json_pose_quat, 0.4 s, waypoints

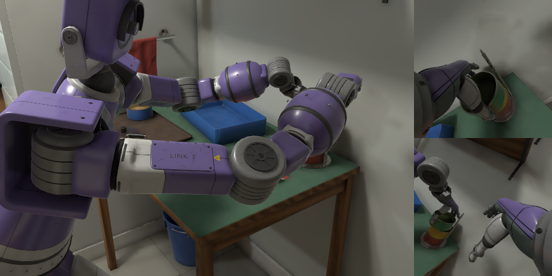R 673 198 1065, 30 49 -82, 43 70 57, 96, tips 15 -12 123, 21 106 124, 4 106 125, -13 107 122. L 662 410 926, 11 3 -99, -87 -48 -11, 96, tips 15 7 123, 24 -130 110, 2 -108 126, -15 -104 121. Base. Camera 275 -794 1461, 4 90 -43, 100 -6 -2
{"right": {"position": [0.673, 0.198, 1.065], "rotation": [0.081, 0.259, 0.919, 0.287], "gripper": 0.096, "thumb": [0.015, -0.012, 0.123], "index": [0.021, 0.106, 0.124], "middle": [0.004, 0.106, 0.125], "ring": [-0.013, 0.107, 0.122]}, "left": {"position": [0.662, 0.410, 0.926], "rotation": [0.040, -0.859, 0.509, -0.038], "gripper": 0.096, "thumb": [0.015, 0.007, 0.123], "index": [0.024, -0.130, 0.110], "middle": [0.002, -0.108, 0.126], "ring": [-0.015, -0.104, 0.121]}, "base": [0.000, 0.000, 0.000]}

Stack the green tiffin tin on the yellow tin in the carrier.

{"left": {"position": [0.682, 0.421, 0.914], "rotation": [0.042, -0.859, 0.510, -0.037], "thumb": [0.006, -0.023, 0.121], "index": [0.024, -0.130, 0.111], "middle": [0.004, -0.080, 0.126], "ring": [-0.011, -0.077, 0.123]}}
